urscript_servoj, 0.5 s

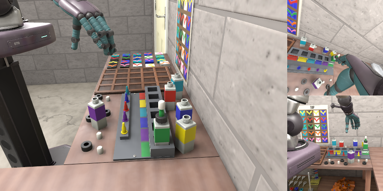R joints 51 22 41 118 -25 10 7, 512 -81 246, 0 0 -100, 100 0 0, 96, tips 15 -12 123, 21 106 124, 4 106 125, -13 107 122, -28 104 102. Torso joints 762. Base. Camera 834 -500 370, -35 81 -47, 92 38 -4
servoj([0.8870, 0.3840, 0.7106, 2.0636, -0.4445, 0.1674, 0.1210])
rq_move(0)
set_thumb([0.015, -0.012, 0.123])
set_index([0.021, 0.106, 0.124])
set_middle([0.004, 0.106, 0.125])
set_ring([-0.013, 0.107, 0.122])
set_little([-0.028, 0.104, 0.102])
set_torso([0.762])
set_base([0.000, 0.000, 0.0000])

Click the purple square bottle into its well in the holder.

servoj([0.8896, 0.3828, 0.7121, 2.0654, -0.4437, 0.1660, 0.1204])
set_base([0.018, -0.023, 0.0400])
